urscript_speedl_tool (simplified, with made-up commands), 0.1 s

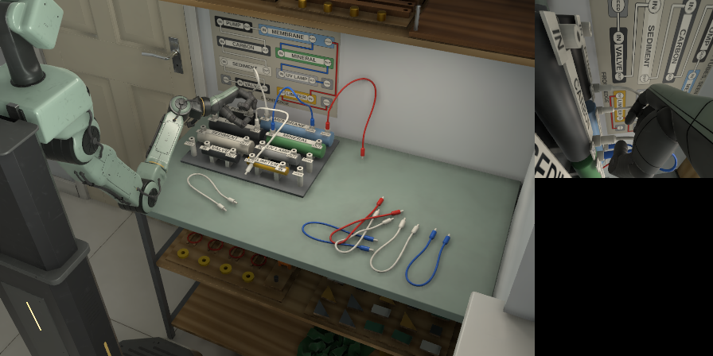R -93 1126 1657, 84 51 -16, 40 -40 82, 20, tips 22 29 129, 23 84 130, 8 53 90, -14 48 80. Base. Camera 1249, -3 65 76, 100 4 0

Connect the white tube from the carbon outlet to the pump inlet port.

speedl(in_tool([-0.041, -0.029, -0.101, -0.07, 0.07, -0.20]), a=5)
rq_move(212)
set_thumb([0.000, 0.000, 0.000])
set_index([0.000, 0.000, 0.000])
set_middle([0.000, 0.000, 0.000])
set_ring([0.000, 0.000, 0.000])
set_base([0.000, 0.000, 0.00])
